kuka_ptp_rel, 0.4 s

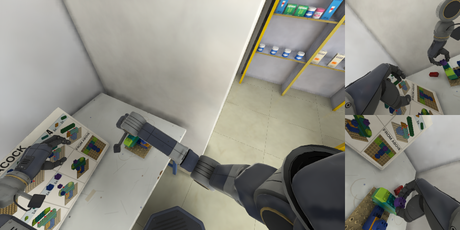R joints -17 33 -29 77 -2 -68 -5, 540 74 113, 24 -23 -94, 71 71 0, 25, tips 15 25 124, 24 64 125, 6 66 125, -10 42 56, -22 42 51. L joints 36 1 13 114 65 -80 -60, 440 309 216, 54 -21 -82, -76 29 -58, 45, tips 15 -17 124, 23 -77 125, 6 -77 125, -10 -40 66, -21 -39 60. Torso joints 655. Base. Head -15 50. Camera 107 -19 711, 61 -17 -77, -27 -96 0

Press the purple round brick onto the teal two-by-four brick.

R: PTP_REL {A1 0.70, A2 -0.67, A3 0.63, A4 0.21, A5 2.24, A6 1.03, A7 -1.06}
R: GRIP(9.9)
L: GRIP(45.7)
